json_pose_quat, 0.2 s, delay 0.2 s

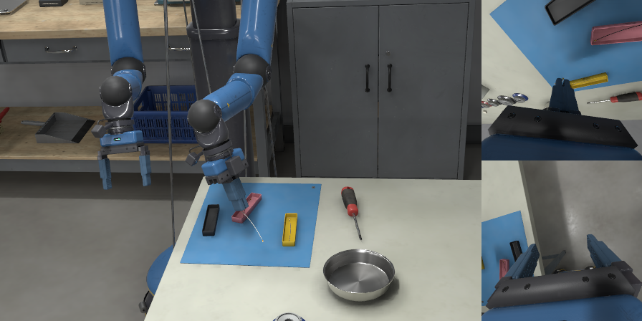R 580 -76 124, 42 12 -90, 0 -99 -13, 94. L 621 213 99, 21 33 -92, -85 52 0, 2. Base. Camera 2025 577 1019, -85 -21 -48, -20 98 -8
{"right": {"position": [0.580, -0.076, 0.124], "rotation": [0.064, -0.975, 0.012, -0.214], "gripper": 0.094}, "left": {"position": [0.621, 0.213, 0.099], "rotation": [0.175, -0.480, 0.854, 0.096], "gripper": 0.002}, "base": [0.000, 0.000, 0.000]}

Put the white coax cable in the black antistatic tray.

{"left": {"position": [0.583, 0.178, 0.105], "rotation": [0.184, -0.355, 0.914, 0.071], "gripper": 0.000}}
